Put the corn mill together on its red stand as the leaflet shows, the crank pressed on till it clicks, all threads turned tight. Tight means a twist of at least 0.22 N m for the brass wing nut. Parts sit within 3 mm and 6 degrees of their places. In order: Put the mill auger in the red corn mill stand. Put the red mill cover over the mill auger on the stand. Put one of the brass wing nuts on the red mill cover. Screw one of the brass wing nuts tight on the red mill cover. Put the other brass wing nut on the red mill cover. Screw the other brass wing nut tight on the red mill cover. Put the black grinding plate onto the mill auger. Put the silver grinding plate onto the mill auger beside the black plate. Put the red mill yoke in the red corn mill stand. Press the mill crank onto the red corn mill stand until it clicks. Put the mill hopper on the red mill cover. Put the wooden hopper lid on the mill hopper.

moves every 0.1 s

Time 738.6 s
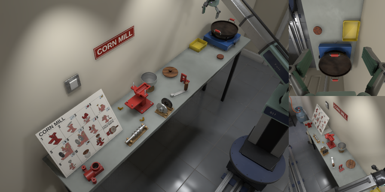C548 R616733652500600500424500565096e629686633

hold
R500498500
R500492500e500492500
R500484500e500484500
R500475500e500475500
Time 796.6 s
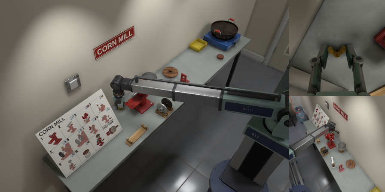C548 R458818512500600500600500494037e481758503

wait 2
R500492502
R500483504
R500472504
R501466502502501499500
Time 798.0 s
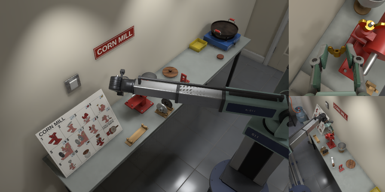C548 R469777514514577562599494485037e485733473

R530439494545503494500
R533447490543503494500
R539466484537502495500
R543485479532501496500
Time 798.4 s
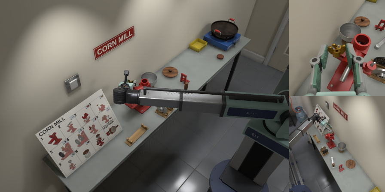C548 R479759512520538590598497479037e492736457

R550501478529501496500
R551509480528501496500
R541516487523501497500
R526519492515500498500
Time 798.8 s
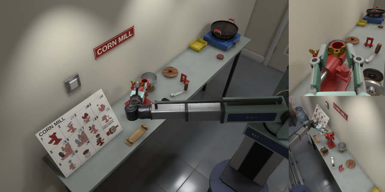C548 R495761505522507597598499478037e507753447

R512515496508500499500
R505509498
hold
hold
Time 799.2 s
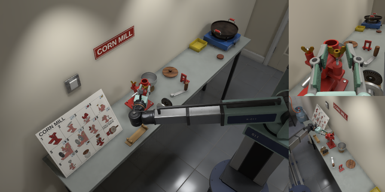C548 R499764504522500598598500478037e511760446

hold
R500503501
R499506501500500499500
R499508501
R499508500
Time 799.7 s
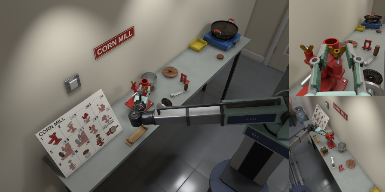C548 R498766504522500598598499478037e510761446

R500508500
R500508500
R500509500
R500508500
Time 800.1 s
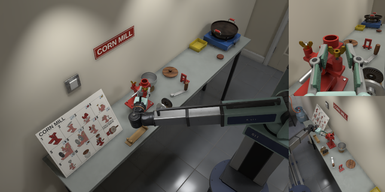C548 R498769504522499598598499478037e510764446

R500506500
hold
hold
R500501500500500500507
hold
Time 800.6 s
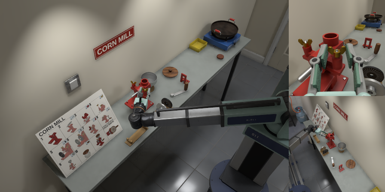C548 R498770504522499598598499478037e510765446

hold
hold
R500500499
R498499492499500500500
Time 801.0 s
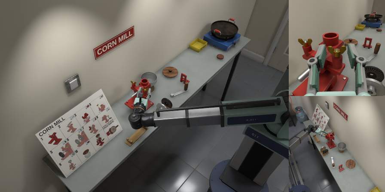C548 R498770504522499598598499478044e510765446

R497498485497500500491
R499490484487500502500
R503483490476500505480
R506476499465500508500
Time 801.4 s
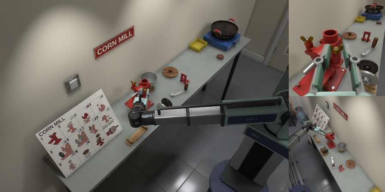C548 R498767500522516596598499478023e510757443

R508475504459500510488
R506478509456500510500
R505483513455500510494
R502490516454500510500
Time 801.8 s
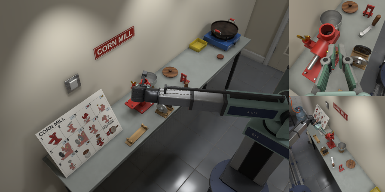C548 R500760503518563576598499478006e515728454

R501495518454500511494
R500500518454500511500
R499504517454500511500
R499509516456500510500
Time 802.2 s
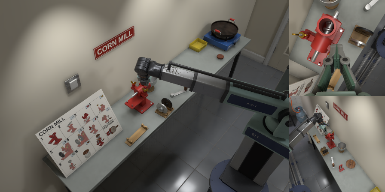C548 R501760509508594533598500479000e519711479

R498513513460500509500
R499517509471500507500
R499519505483500504500
R500515501492500502500
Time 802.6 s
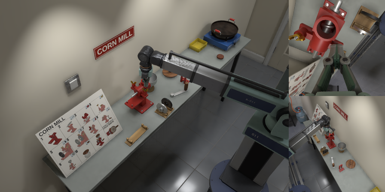C548 R500766512500600501598500479000e523711500

hold
hold
hold
R507500495500496500500
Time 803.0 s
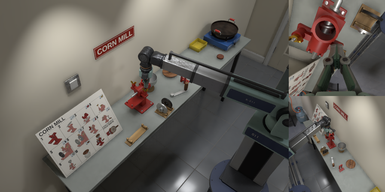C548 R500767512500600500598500479000e523713502

R513500489500492500500
R515500481500489500500
R510500476501488500500
R500500475501488500500
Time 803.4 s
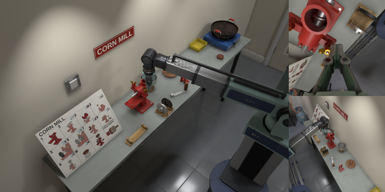C548 R504767507500600500600500491000e527713497

R492500475500488500500
R483500481500488500500
R477501489499488500500
R474500499499488500500
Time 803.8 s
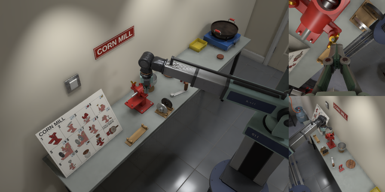C548 R499767500500600500600500505000e524713491

R474500508500488500500
R480500518500488500500
R489500524500488500500
R498500526500488500500
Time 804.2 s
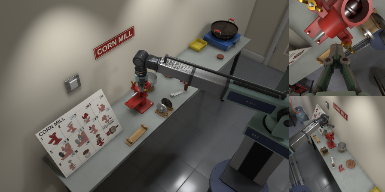C548 R493767505500600500598500518000e516713495

R508501526500488500500
R518500519500488500500
R524500511500488500500
R527500503501488500500
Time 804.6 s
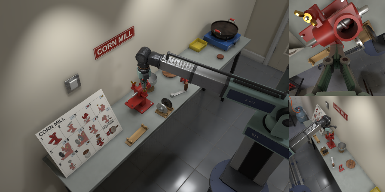C548 R498767512500600500595500532000e520713501

R526500493501488500500
R519500482501488500500
R511500477500488500500
R502500473500488500500
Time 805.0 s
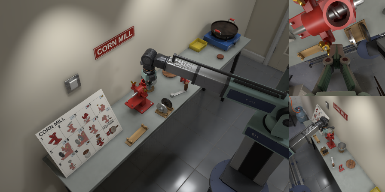C548 R505767506500600500589500545000e527713497

R492500475500489500500
R483501481500489500500
R477500487499488500500
R473500497499488500500
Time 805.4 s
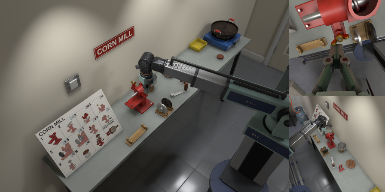C548 R499767500500600500583500556000e524713491

R474500508500488500500
R480500517500488500500
R487501523500488500500
R498501526500488500500
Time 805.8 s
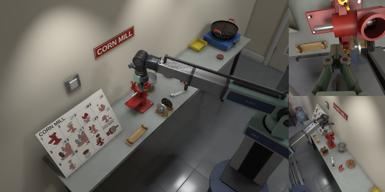C548 R493767505500600500574500567000e516713495

R508500525500488500500
R517500519500488500500
R523500514501488500500
R526500503500489500500
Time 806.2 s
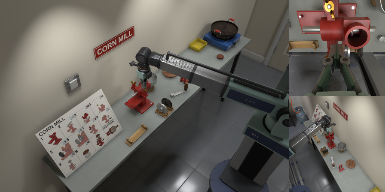C548 R498767512500600500564500577000e520713501

R525500493500488500500
R520500484500488500500
R514500477500488500500
R503500474500488500500
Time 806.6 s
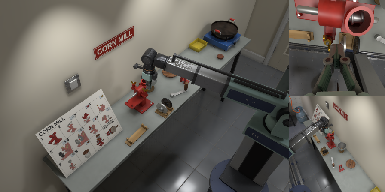C548 R505767507500600500553500585000e527713497

R493501475500488500500
R484500479500488500500
R477500485500488500500
R474500497500488500500
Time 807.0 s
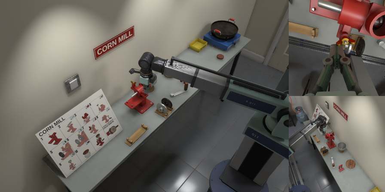C548 R500767500500600500540500592000e524713491

R475500507500489500500
R478500516500488500500
R486501522500488500500
R497500525500488500500
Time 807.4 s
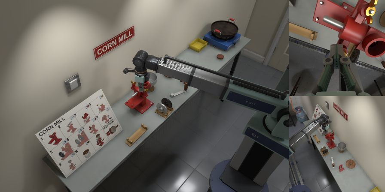C548 R493767505500600500527500596000e516713495

R506500525500489500500
R515500522500489500500
R522500514500488500500
R526500503500488500500
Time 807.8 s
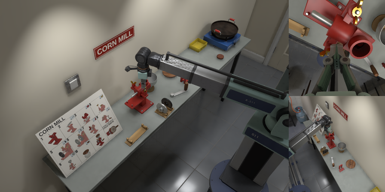C548 R497767511500600500514500599000e519713501

R527500495500488500500
R523500485500488500500
R514500478500488500500
R503501474500488500500
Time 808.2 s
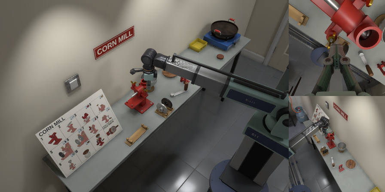C548 R504767507500600500500500600000e527713498

R495500473500488499500
R485500478500489500500
R478500486500490500500
R475500496500493500500
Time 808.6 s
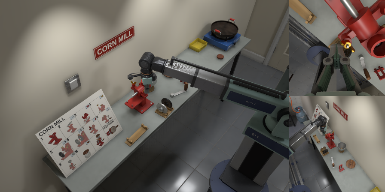C548 R500767500500600500488500599000e524713491

R474500505
R478501515
R485501522
R495501525
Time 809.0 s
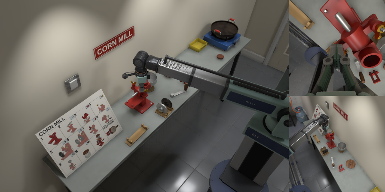C548 R493768505500600500485500599000e516713494

R504500527
R515500522
R521499514500500500510
R518493505
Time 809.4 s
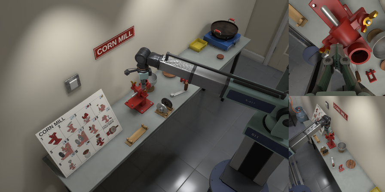C548 R497768511500600500485500599000e519713501

R512487498500500500526
R504487487
R500491479
R499496482
